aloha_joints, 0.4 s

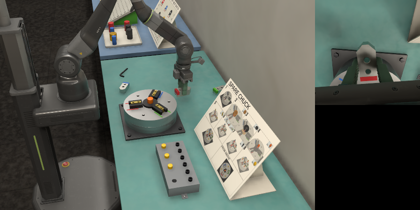R joints 7 45 83 0 51 -16, 572 -125 140, 0 0 -100, 17 -99 0, 34. Torso joints 509. Base. Camera 183 -1457 1051, 16 80 -59, 98 -20 0
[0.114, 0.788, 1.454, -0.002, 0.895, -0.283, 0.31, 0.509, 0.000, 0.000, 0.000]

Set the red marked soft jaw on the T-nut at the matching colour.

[0.156, 0.566, 1.759, -0.003, 0.815, -0.243, 0.18, 0.509, 0.000, 0.000, 0.000]
